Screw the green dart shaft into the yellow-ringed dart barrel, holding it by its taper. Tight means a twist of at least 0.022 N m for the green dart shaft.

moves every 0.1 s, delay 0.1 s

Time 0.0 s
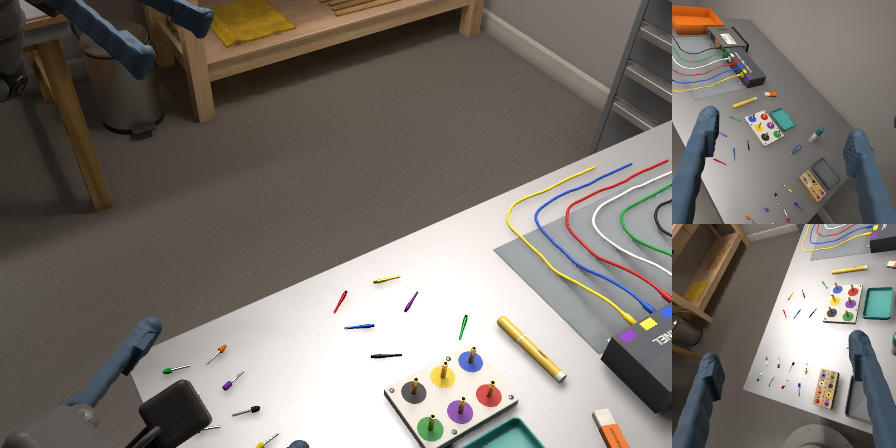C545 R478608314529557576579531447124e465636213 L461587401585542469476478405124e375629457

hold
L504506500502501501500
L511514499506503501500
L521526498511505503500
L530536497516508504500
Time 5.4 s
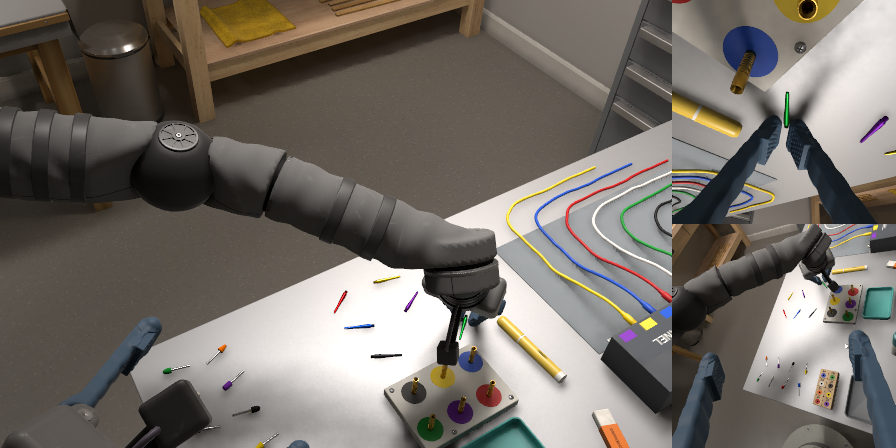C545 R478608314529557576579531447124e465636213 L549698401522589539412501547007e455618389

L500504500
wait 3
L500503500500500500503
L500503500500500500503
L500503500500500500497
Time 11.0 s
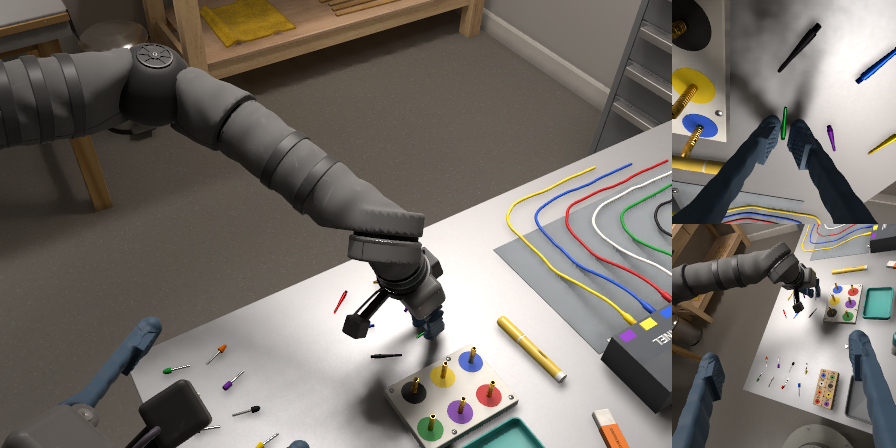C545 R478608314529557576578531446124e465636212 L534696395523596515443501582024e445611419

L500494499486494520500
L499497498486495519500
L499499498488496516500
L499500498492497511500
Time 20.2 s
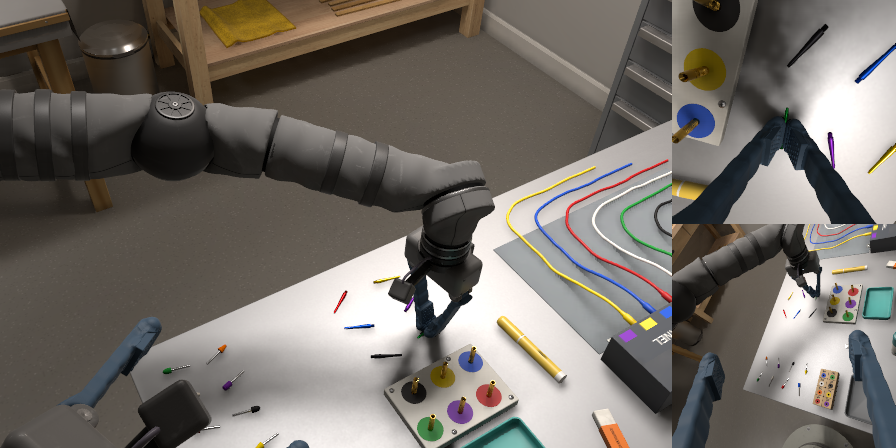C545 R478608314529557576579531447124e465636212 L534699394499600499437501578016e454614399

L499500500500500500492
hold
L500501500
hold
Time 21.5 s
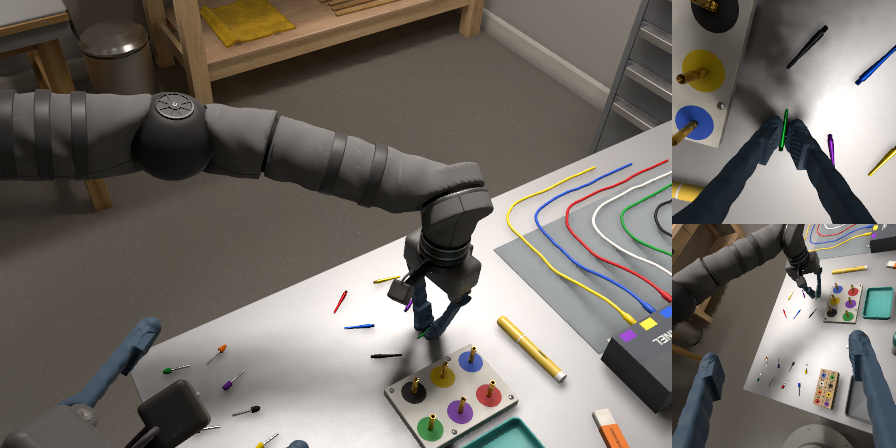C545 R478608314529557576579531447124e465636212 L534700394499600499437500577005e453615399

L500503500500500500508
hold
hold
hold
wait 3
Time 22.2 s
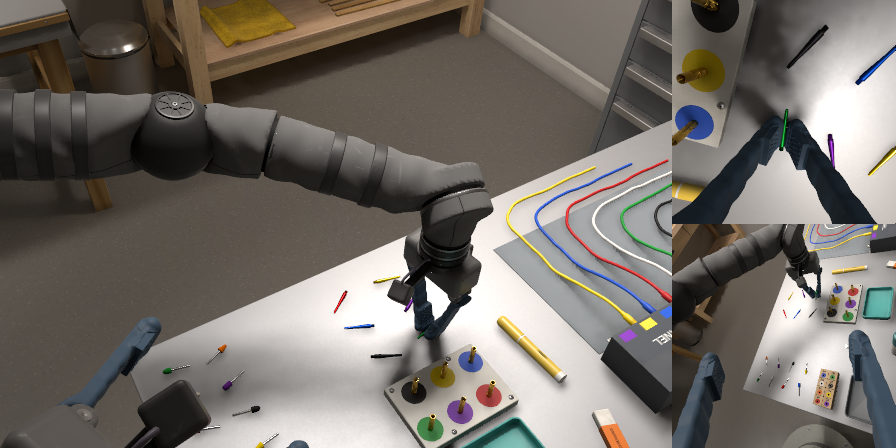C545 R478608314529557576579531447124e465636212 L534700394499600499437500577003e453615399

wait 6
L500500500
L500497500
L500492500
L500487500
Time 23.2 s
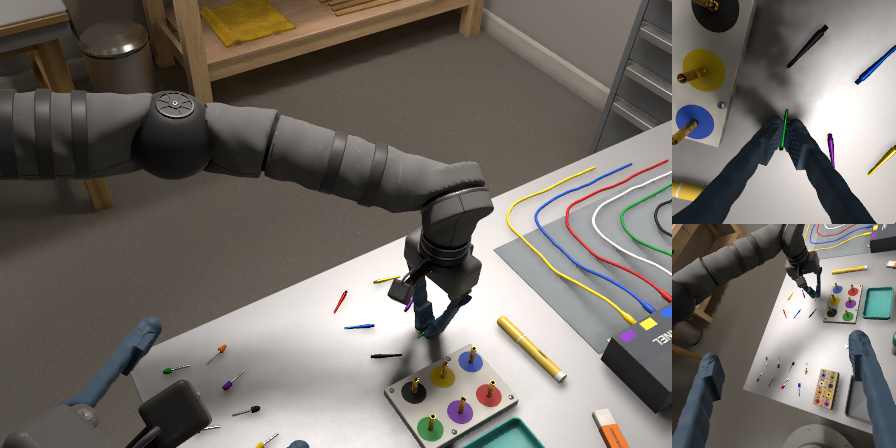C545 R478608314529557576579531447124e465636212 L534699394499600499437500577000e453614400

L500483499498497499500
L500480499496494498500
L500477499493490497500
L500482499494491497500
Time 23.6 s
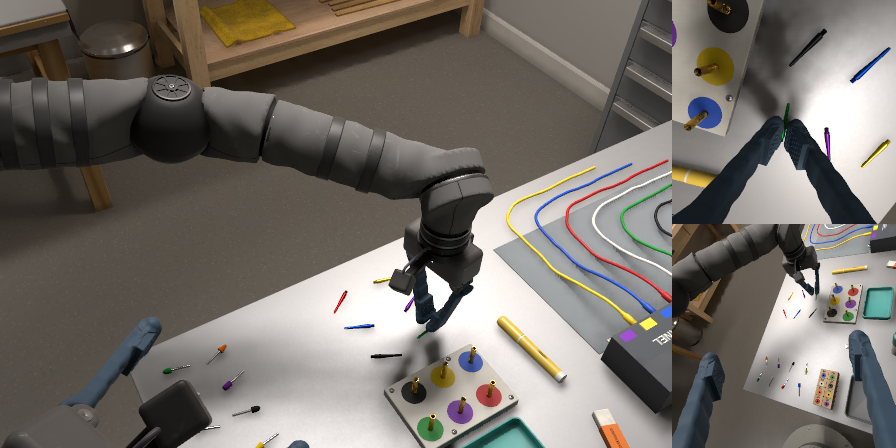C545 R478608314529557577579531447124e465636212 L534692394502600494432505573003e452611406

L500489500
hold
hold
hold
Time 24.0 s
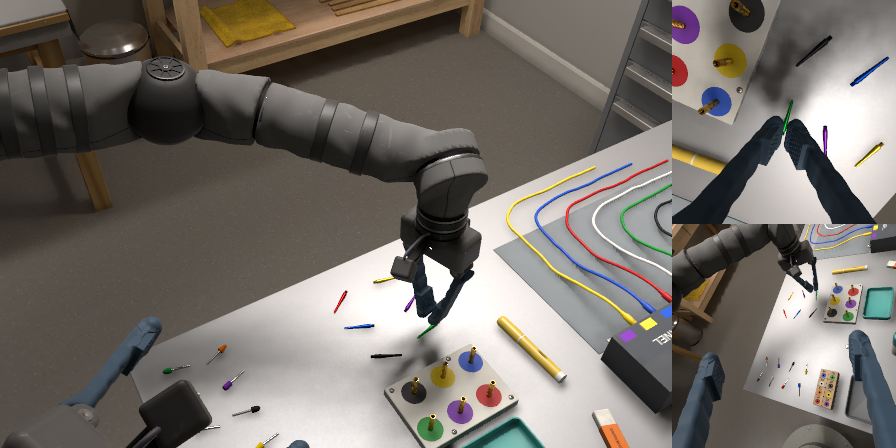C545 R478608314529557577579531447124e465636212 L534690394503600492429508570003e451610409

L500505500503503502509
L500510501505507503506
L500516500506508503500
L500518501505507503500
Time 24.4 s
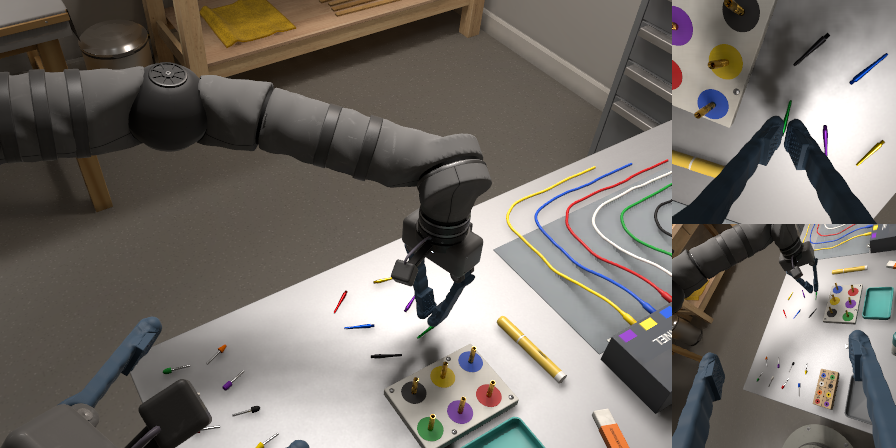C545 R478608314529557576578531446124e465636212 L534694394500600497434503575005e452610405

L499518501
L500515500
L500511500
L500508500
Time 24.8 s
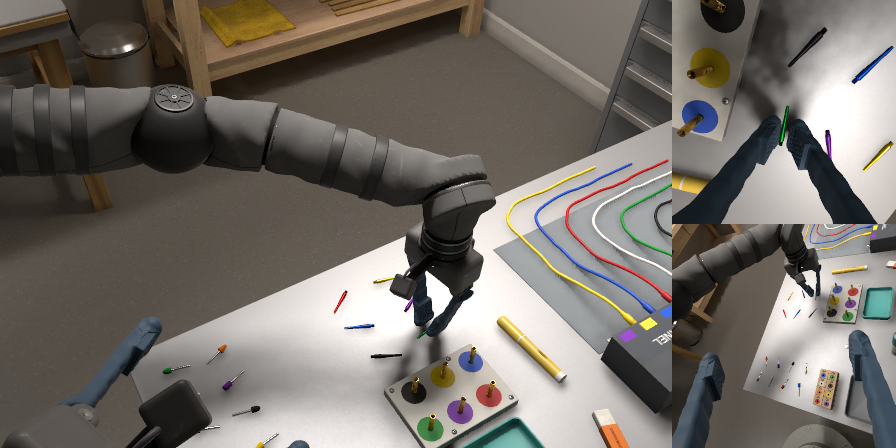C545 R478608314529557576579531446124e465636212 L534698394499600499435500576008e454613400

L500506500
L500505500
L500505500
L500504500
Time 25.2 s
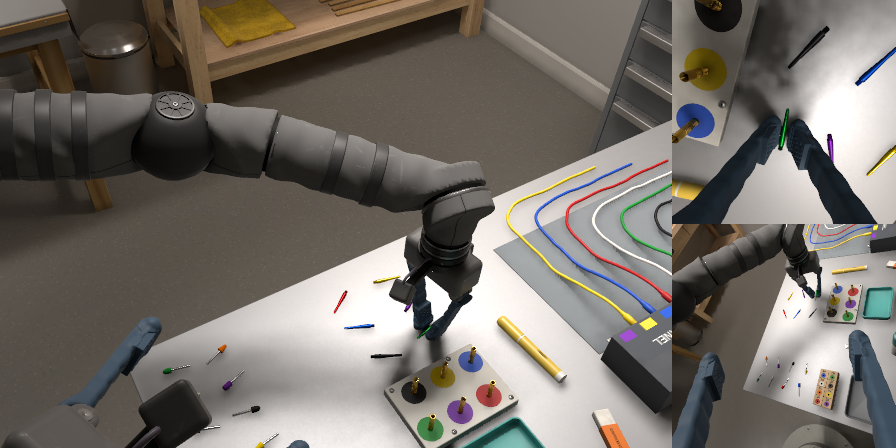C545 R478608314529557576579531447124e465636212 L534700394499600499436500576008e454614399

L500503500
hold
hold
L500503500500500500497
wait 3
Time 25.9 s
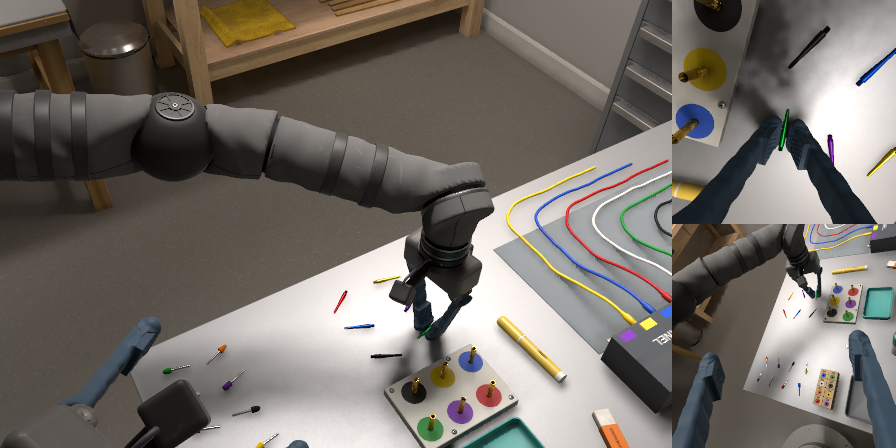C545 R478608314529557576579531447124e465636212 L534700394499600499435500576003e454614399

hold
hold
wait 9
L500500500
hold
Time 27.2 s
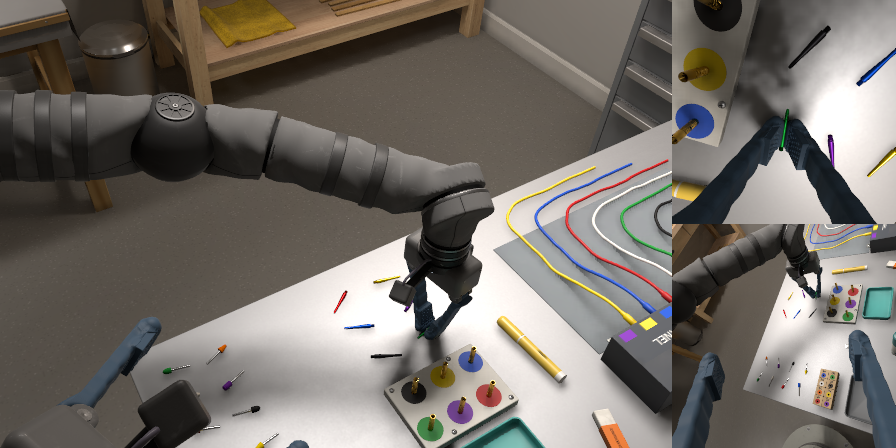C545 R478608314529557576579531447124e465636212 L534700394499600499435500576002e454614399

hold
hold
hold
hold
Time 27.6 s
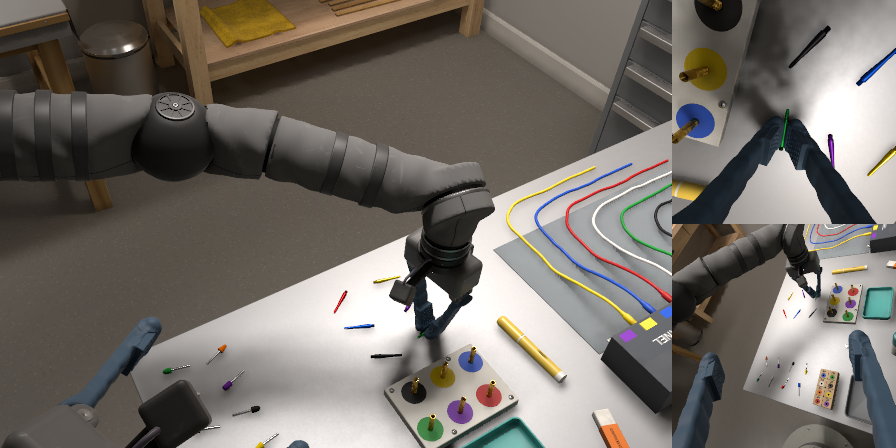C545 R478608314529557576579531447124e465636212 L534700394499600499435500576002e454614399

hold
hold
L500500500500500500505
hold
hold
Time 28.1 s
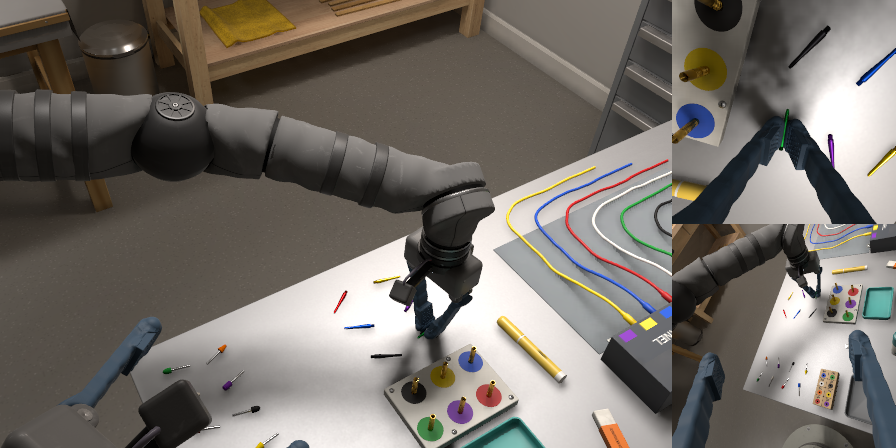C545 R478608314529557576579531447124e465636212 L534700394499600499435500576002e454614399

hold
L500502501500500500506
L500501500
hold
hold
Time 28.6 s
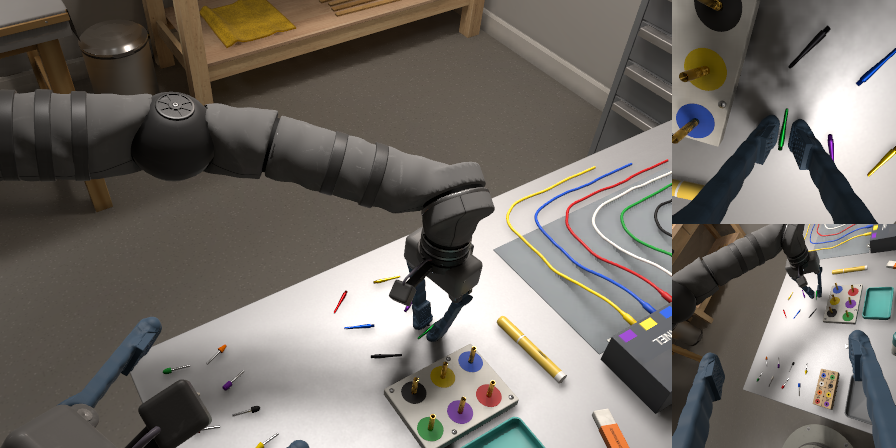C545 R478608314529557576579531447124e465636212 L534700394499600499435500576011e454614399

hold
hold
hold
L500500500
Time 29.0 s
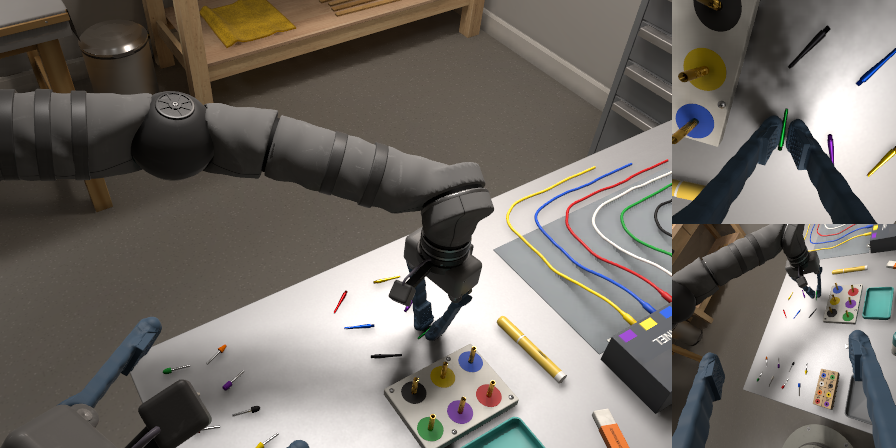C545 R478608314529557576579531447124e465636212 L534700394499600499435500576006e454614399

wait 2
L500501500
L500503499
L500504499
L500505499
L500505499500500501497
hold
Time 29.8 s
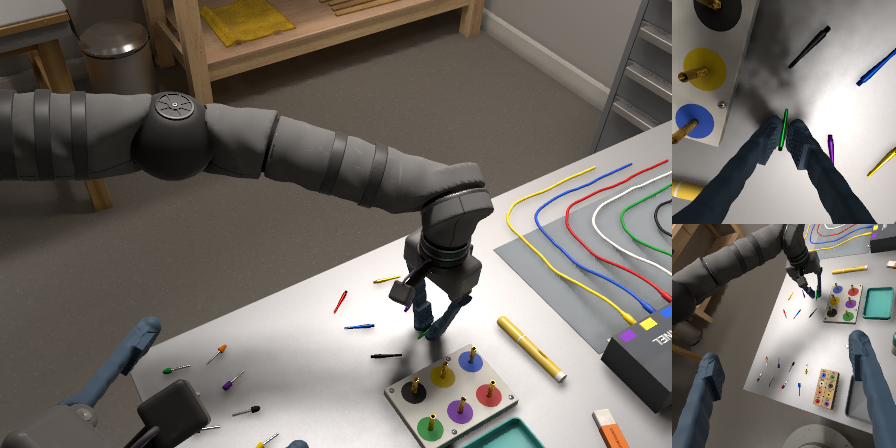C545 R478608314529557576579531447124e465636212 L534700394499600499435500576006e454614399

hold
hold
L500505499500500500507
hold
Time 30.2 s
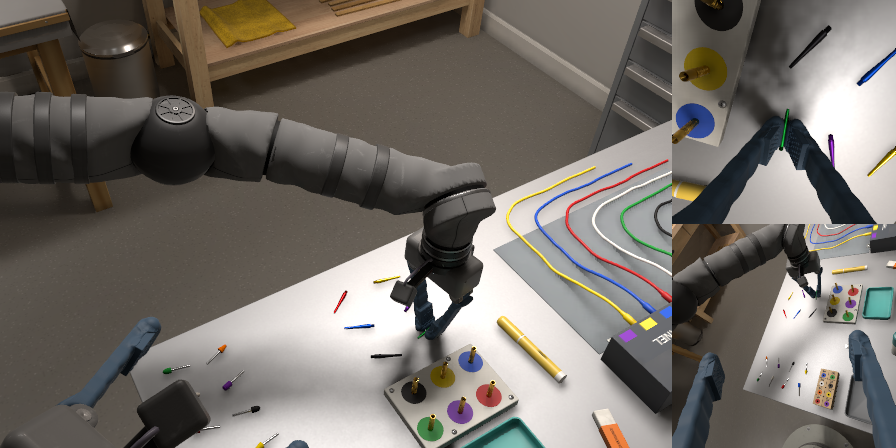C545 R478608314529557576579531447124e465636212 L534699394499600499435500576001e454614397

hold
hold
hold
hold
hold
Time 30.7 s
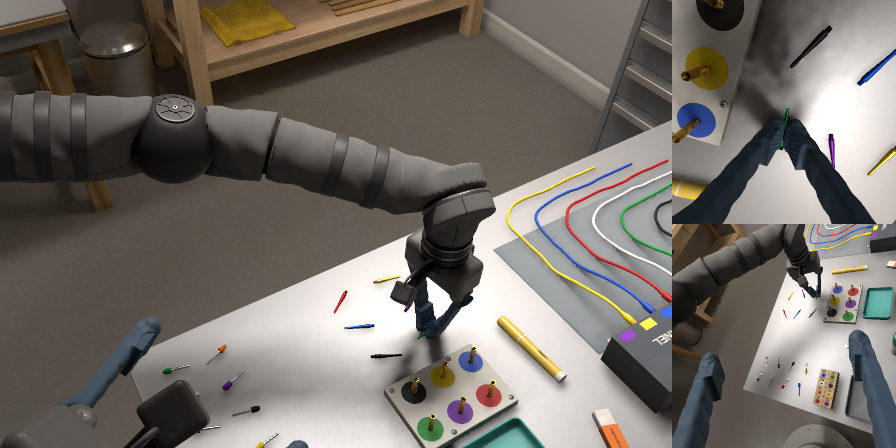C545 R478608314529557576579531447124e465636212 L534699394499600499435500576001e454614398

hold
L499504500499501500510
L499502500499501500506
L501500499
L502499499500500500492
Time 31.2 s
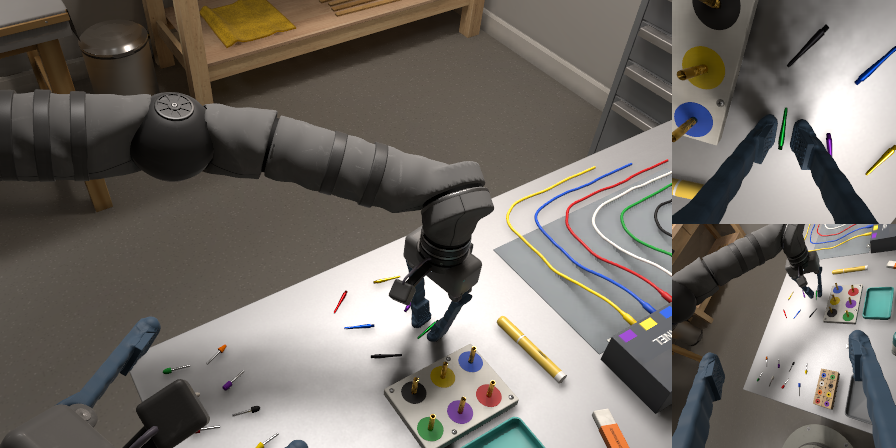C545 R478608314529557576579531447124e465636212 L534699395499600499435500576016e454614399

L503498500
L502497502
L502497502500500500503
hold
